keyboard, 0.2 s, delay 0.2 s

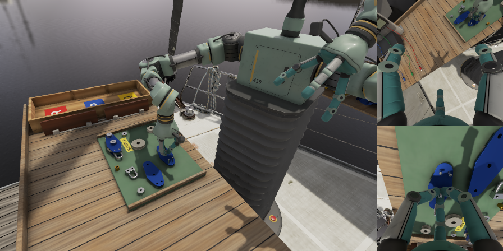R -64 560 624, 0 100 0, -98 0 -21, 0, tips 0 -8 146, 7 4 147, -7 4 146. L 279 209 440, -56 81 -19, -40 -7 91, 142, tips 0 82 147, 71 -41 147, -71 -41 147. Base. Camera 1465, 3 57 82, 100 -5 0

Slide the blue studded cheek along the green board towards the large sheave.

R> f4
